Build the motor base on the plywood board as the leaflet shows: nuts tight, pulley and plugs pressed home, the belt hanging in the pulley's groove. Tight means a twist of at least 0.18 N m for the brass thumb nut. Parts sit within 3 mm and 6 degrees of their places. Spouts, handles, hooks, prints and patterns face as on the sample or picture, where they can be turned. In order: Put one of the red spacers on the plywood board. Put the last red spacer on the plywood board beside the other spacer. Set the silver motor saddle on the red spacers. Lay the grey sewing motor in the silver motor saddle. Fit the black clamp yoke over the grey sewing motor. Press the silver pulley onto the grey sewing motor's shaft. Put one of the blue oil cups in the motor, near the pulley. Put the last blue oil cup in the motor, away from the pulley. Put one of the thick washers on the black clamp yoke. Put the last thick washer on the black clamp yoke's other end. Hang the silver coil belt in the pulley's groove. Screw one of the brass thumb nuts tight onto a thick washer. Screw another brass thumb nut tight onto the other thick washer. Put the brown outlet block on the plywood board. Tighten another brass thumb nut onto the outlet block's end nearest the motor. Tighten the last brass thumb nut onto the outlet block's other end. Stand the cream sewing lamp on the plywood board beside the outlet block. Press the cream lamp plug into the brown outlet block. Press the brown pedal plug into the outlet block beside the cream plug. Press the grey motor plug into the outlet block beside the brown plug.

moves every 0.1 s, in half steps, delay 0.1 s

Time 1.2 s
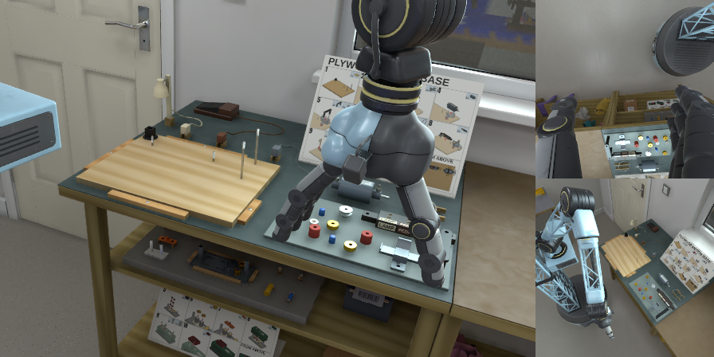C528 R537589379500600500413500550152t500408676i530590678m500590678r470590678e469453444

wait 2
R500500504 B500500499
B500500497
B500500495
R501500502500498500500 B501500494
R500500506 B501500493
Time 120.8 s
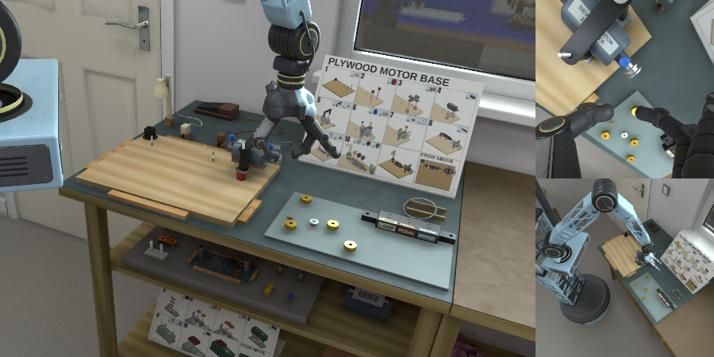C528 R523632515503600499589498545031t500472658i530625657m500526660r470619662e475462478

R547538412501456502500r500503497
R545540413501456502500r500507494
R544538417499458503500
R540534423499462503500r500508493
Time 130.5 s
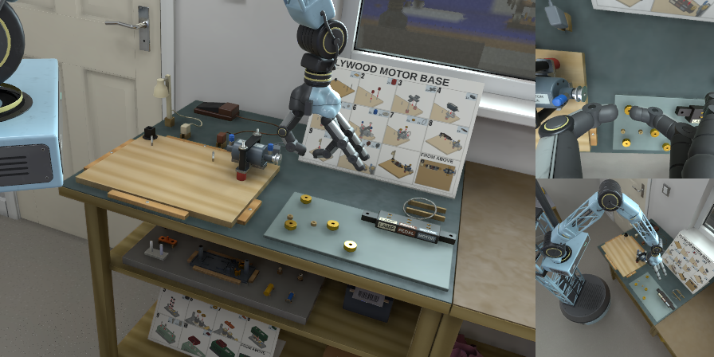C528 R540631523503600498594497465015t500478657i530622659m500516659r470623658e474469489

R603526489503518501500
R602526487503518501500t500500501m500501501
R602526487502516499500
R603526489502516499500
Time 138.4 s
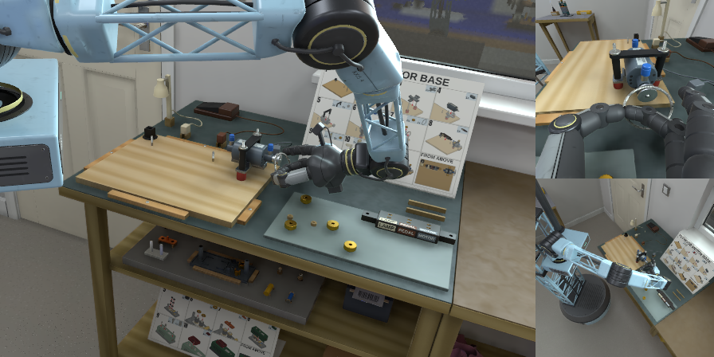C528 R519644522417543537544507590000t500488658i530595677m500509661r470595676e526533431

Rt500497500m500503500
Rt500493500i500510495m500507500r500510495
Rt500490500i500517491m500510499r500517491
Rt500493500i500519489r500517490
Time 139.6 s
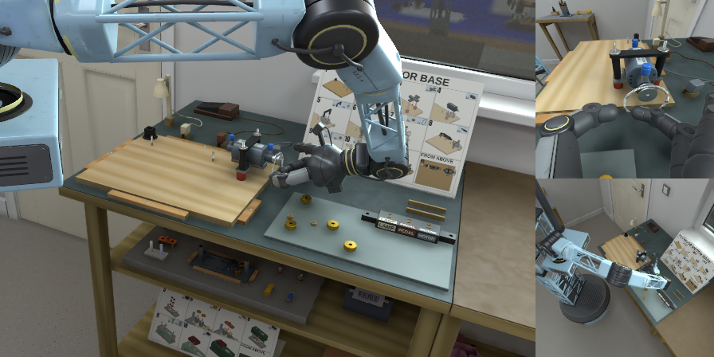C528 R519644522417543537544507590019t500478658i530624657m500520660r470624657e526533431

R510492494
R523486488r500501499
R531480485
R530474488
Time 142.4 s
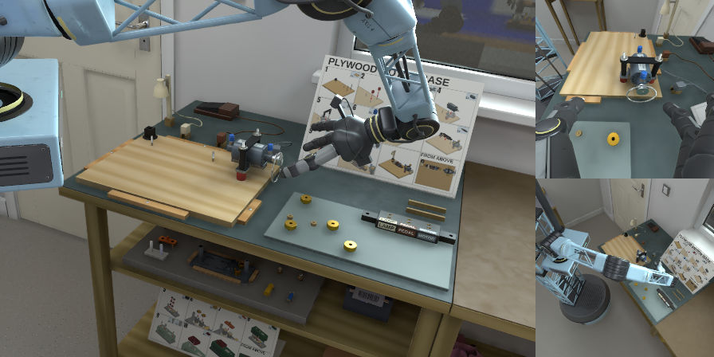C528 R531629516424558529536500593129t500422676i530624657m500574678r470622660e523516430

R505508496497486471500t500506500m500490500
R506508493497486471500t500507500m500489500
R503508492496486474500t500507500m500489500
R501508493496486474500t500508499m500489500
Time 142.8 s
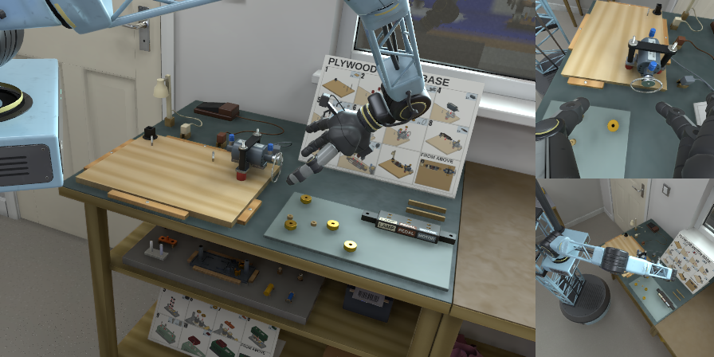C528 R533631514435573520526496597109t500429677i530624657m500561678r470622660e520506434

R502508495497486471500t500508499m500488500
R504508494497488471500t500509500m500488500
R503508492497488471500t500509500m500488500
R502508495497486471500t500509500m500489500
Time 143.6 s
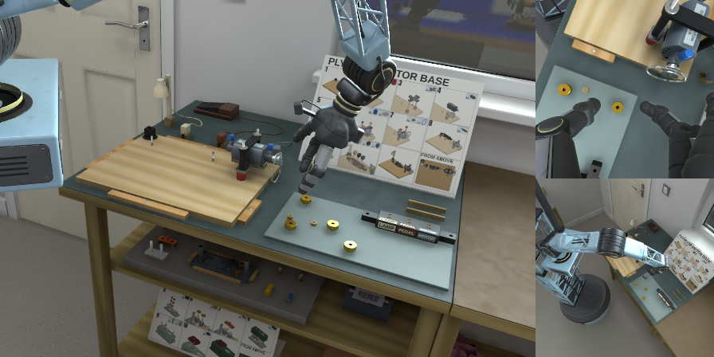C528 R535636511469595506502495600060t500450676i530624657m500533678r470622660e509485444

R501510493497486471500t500511500m500496500
R503510492497488471500t500512500
R502510495498488473500t500512500
R501508493496488474500t500507498i500498502m500488497r500501499
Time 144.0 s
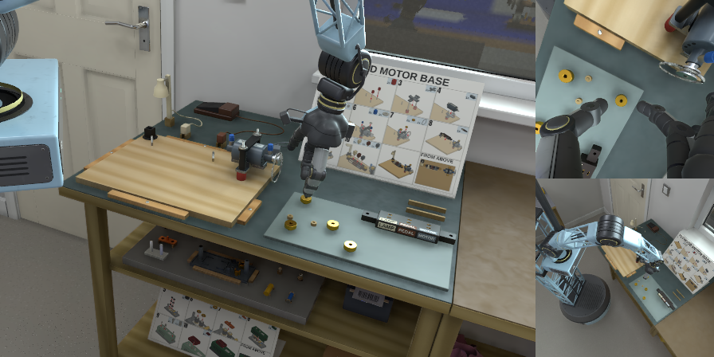C528 R536639509487599502493497600045t500461676i530624657m500530678r470622660e504479450

R501506493497488475500t500501500i500501500m500500499r500503497
R499504498498492486500t500502500m500502500
Rr500505496
hold
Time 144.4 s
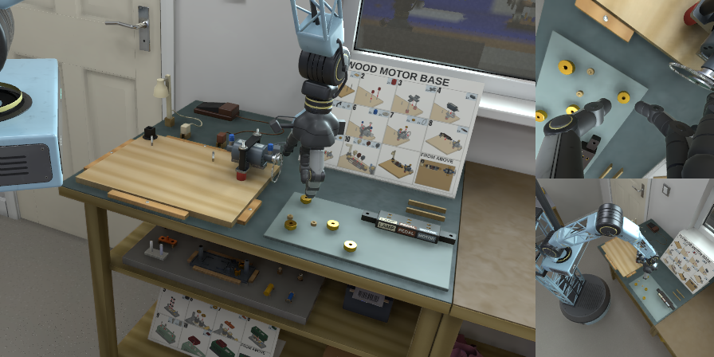C528 R536640508500600500486500599039t500466676i530625656m500528677r470621660e498474458

Rr500503497
Rt500501500
hold
R502508499
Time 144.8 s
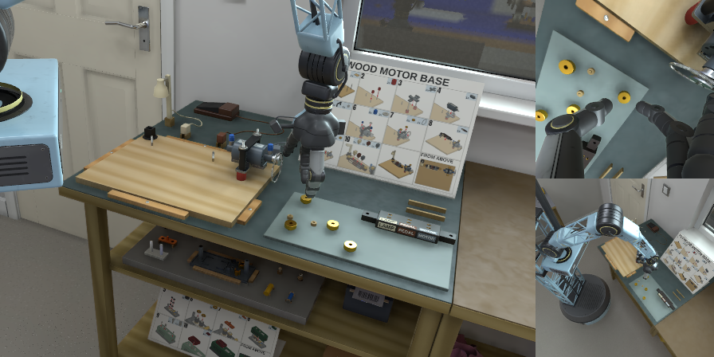C528 R536640508500600500486500599038t500468676i530625656m500529678r470625657e497474458

R500520500
R500530500
R500530500
R500528500
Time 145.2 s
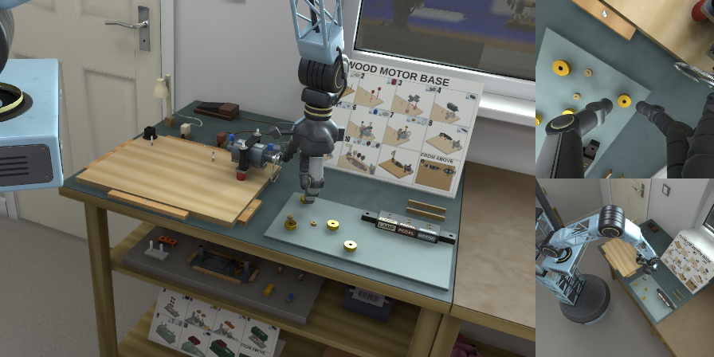C528 R536645508500600500486500599038t500468676i530625656m500529678r470625656e499476460

R499522498
R501514497
hold
R500500500
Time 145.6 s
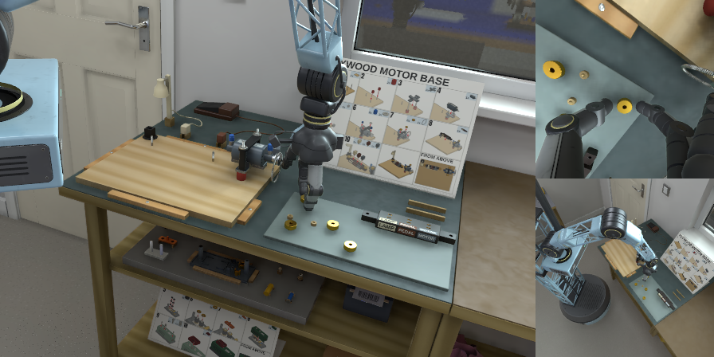C528 R536649508500600500486500599037t500468676i530625656m500529678r470625656e500480461

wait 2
Rt500503500m500498500
Rt500505500m500496500
hold
Rt500505500m500496500
Rt500505500m500496500
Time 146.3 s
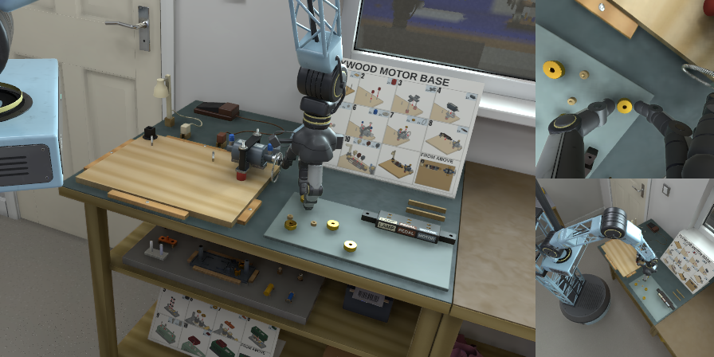C528 R536649508500600500486500599030t500472676i530625656m500525678r470625656e500480462

hold
Rt500505500m500496500
Rt500505500m500496500
Rt500502499i500499501m500497499r500499501
Rt500509497i500496503m500486495r500494505
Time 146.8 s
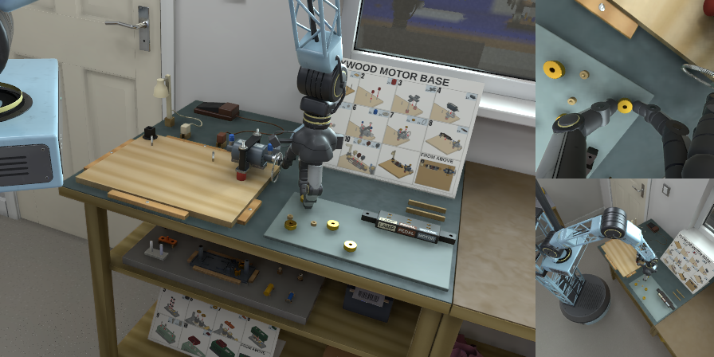C528 R536649508500600500486500599022t500476676i530625656m500522678r470625656e500479462

Rt500515493i500493506m500475489r500493506
Rt500518493i500493506m500473488r500492506
R500490500t500518493i500492506m500473488r500492506
R500472500i500492506r500492506
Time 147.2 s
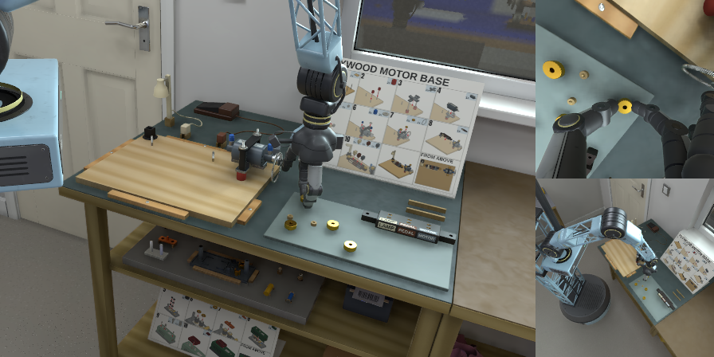C528 R536649508500600500486500599019t500478675i530619662m500520677r470618662e500480462

R500448500i500492506r500492505
R500424500i500492505r500492505
R494412507i500492505r500492505
R483410522i500493504r500492505
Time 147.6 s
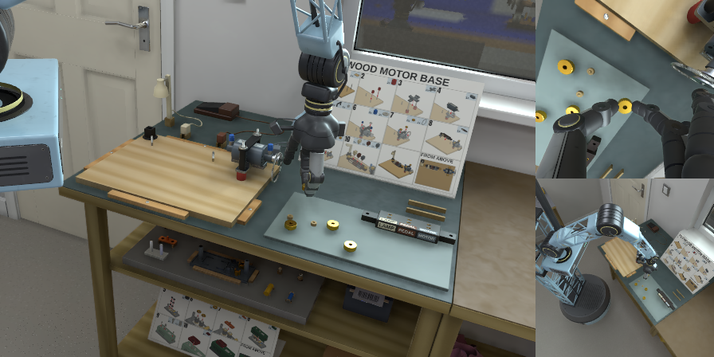C528 R536639508500600500486500599019t500478675i530610669m500520677r470608669e497472458

R470426542500498500500i500493504r500492505e464458495
R455452564500496500500i500494503r500492504
R446472576498494501500
R442480582498494501500i500496502
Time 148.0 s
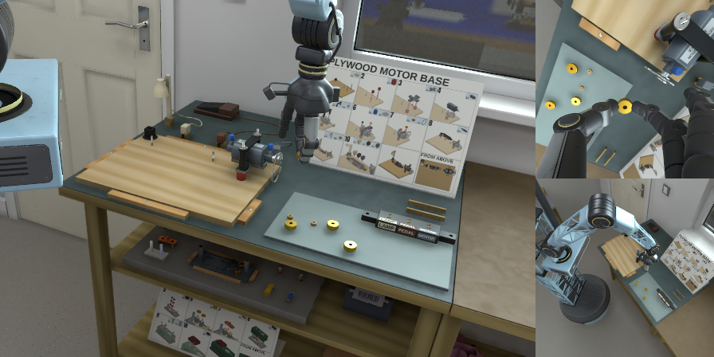C528 R530623516501600500485500599019t500478675i530601674m500520677r470599675e489463457

R442480582501496502500
R444480581501496502500i500496501r500498501
R445480578500494500500
R445482576500494500500
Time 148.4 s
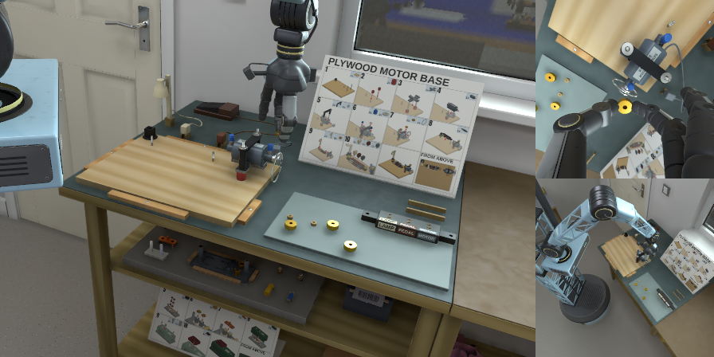C528 R518619534500600500481500598019t500478675i530596676m500520677r470596676e483462467

R455484564
R468490543500498500500
R482494525502498499500
R492496512
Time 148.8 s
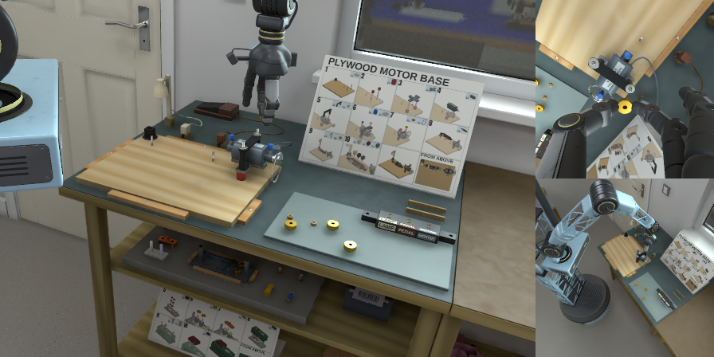C528 R508616548500600499478501598019t500478675i530595676m500520677r470594677e478462475

hold
R502500499501500502500
hold
hold
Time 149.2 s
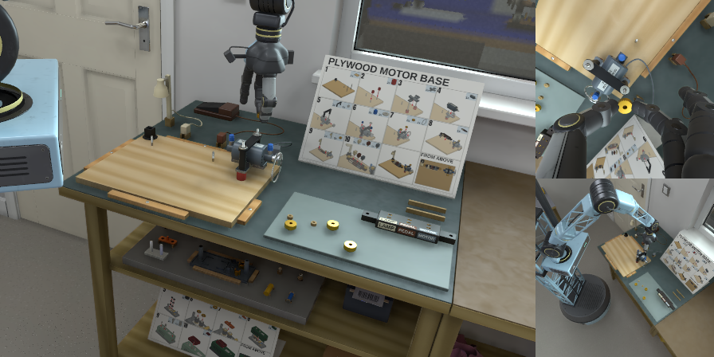C528 R507615549500600500478500597019t500478675i530595676m500520677r470594677e477462475

R492512497502500499500
R487526494
R490528496502500499500
R495522498
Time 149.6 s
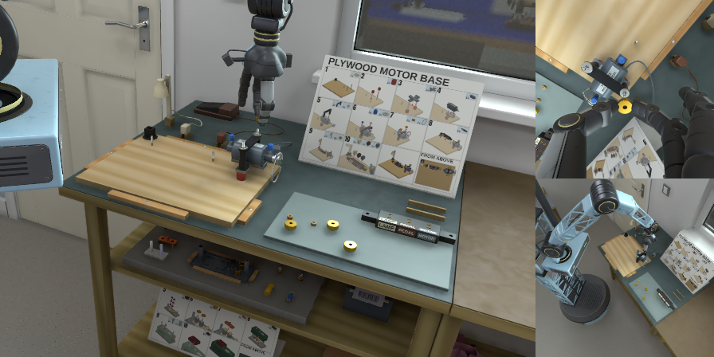C528 R506618549500600501478499597019t500478675i530595676m500520677r470594677e477462476

R495518498
R497518499
R500518500
R500516500
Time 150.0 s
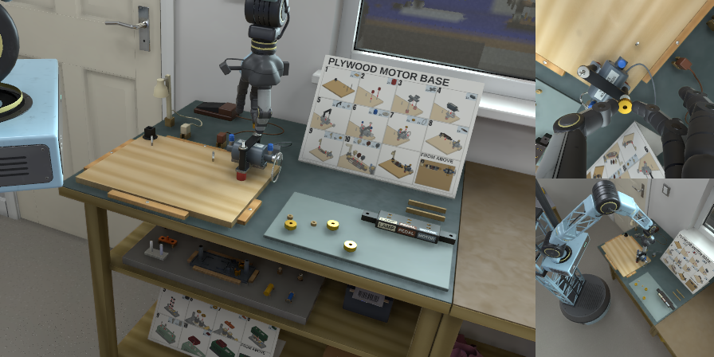C528 R505622548500600501478499597019t500478675i530595676m500520677r470594677e478464478

R500508500
hold
hold
Rt500513496m500479492
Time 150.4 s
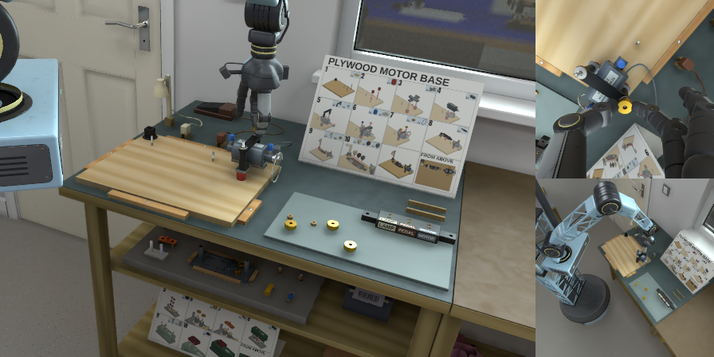C528 R505624548500600502478498597021t500477675i530595676m500521678r470594677e479466479

Rt500504499m500493498
Rt500499500m500500501
Rm500501500
Rt500499500
Rm500500499
Rt500498500i500502499m500501500r500502499
Rm500501500
R500500500
R499490507504500500500
R494482513508500503500
R486484512i500504498r500504498
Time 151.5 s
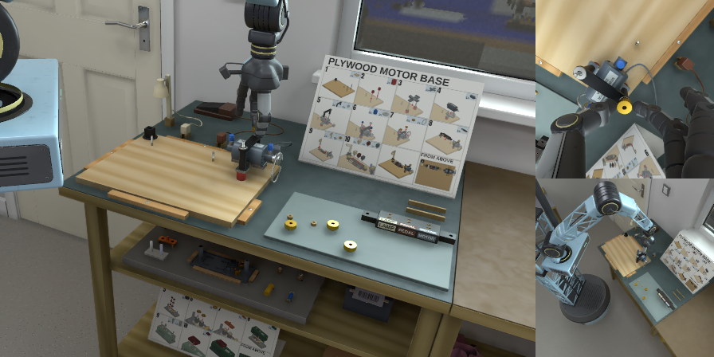C528 R505624549500600503478497597026t500474676i530596675m500523677r470596676e479465478

R476494510t500503499
R472498516
R475500523t500506498
R486502529t500508498
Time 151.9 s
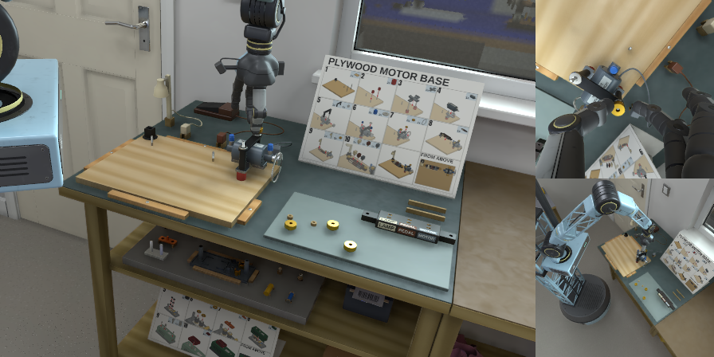C528 R501622551499600505478495597030t500470677i530600673m500523677r470599674e478464478

R496502532t500509497
R508500531t500509497
R520502529t500507498
R529502518
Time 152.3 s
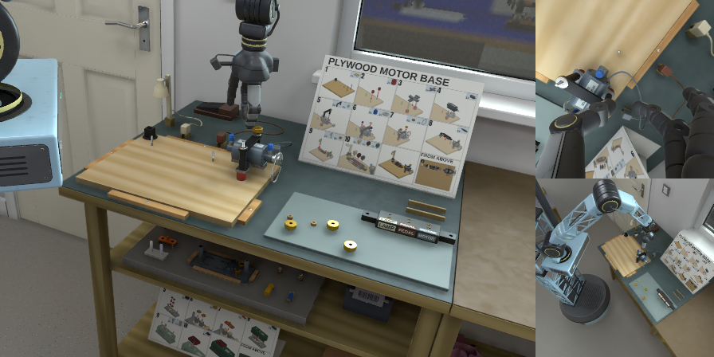C528 R498622557499600504478495598025t500475675i530600673m500523677r470599674e477466481

R529502508t500498501i500510495r500511494
R529500497t500495502i500513492m500501501r500516490
R526500490i500515491r500516489
R520500479t500495502i500512492r500513490
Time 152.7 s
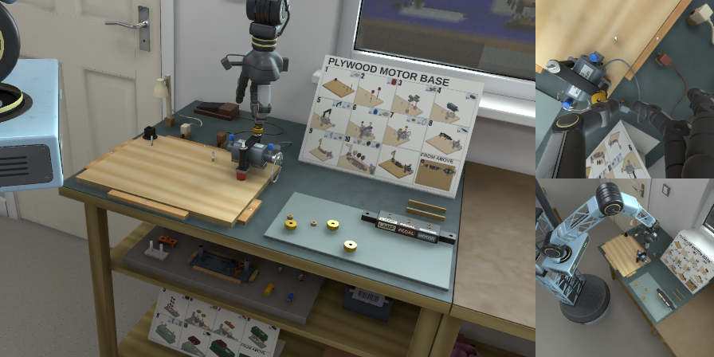C528 R505622559499600505478495597022t500478674i530608669m500524678r470608669e480468481

R516502470t500493502i500509494
R505502465t500491503i500505496
R490502465t500489503
R478504472t500490503
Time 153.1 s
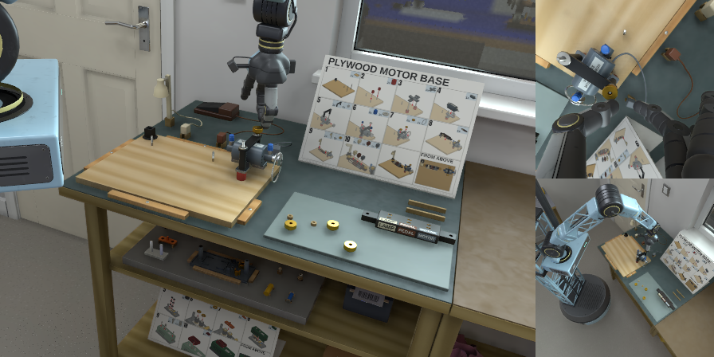C528 R509622555499600505478495597023t500478674i530621660m500524678r470621660e481467478

R472504479t500491503
R470504489
R467506498
R470504510
